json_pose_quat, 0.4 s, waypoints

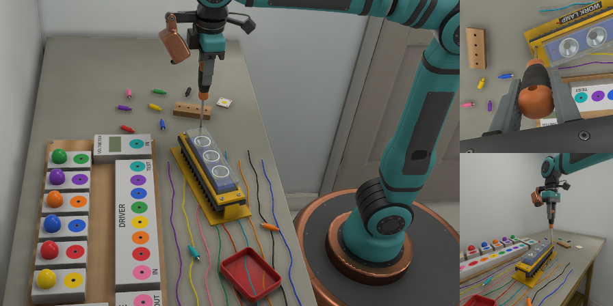R 604 -28 224, 0 0 -100, -13 99 0, 30. Camera 772 1084 971, -17 -74 -65, -99 13 10
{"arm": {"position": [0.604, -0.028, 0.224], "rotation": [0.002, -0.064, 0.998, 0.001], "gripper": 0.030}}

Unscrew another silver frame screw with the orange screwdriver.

{"arm": {"position": [0.603, -0.028, 0.223], "rotation": [-0.001, -0.546, 0.838, 0.001], "gripper": 0.021}}
